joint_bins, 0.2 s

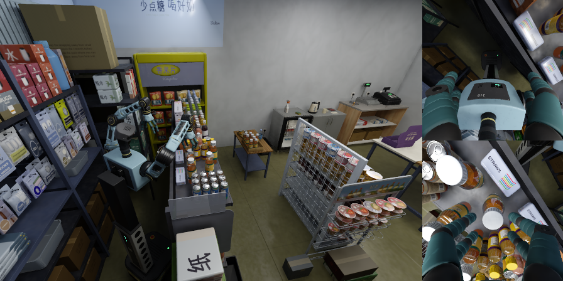R joints 15 140 11 92 -38 111 100, 316 -380 233, -1 -3 -100, 0 100 -3, 52, tips 18 -34 131, 19 34 131, -19 35 131, -19 -34 131. L joints 160 3 -102 62 -23 115 -23, 286 -15 299, 0 0 -100, 0 -100 0, 112, tips 19 66 131, 19 -66 131, -19 -66 131, -19 66 131. Torso joints 931. Base. Camera -554 -1062 926, 75 43 -50, 50 -87 0

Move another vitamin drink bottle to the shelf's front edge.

128 128 129 128 128 128 129 119 128 128 128 128 128 128 128 128 128 128 128 128 128 129 128 129 128 128 128 255 128 128 128 128 128 128 128 128 128 128 128 128 128 128 128 128
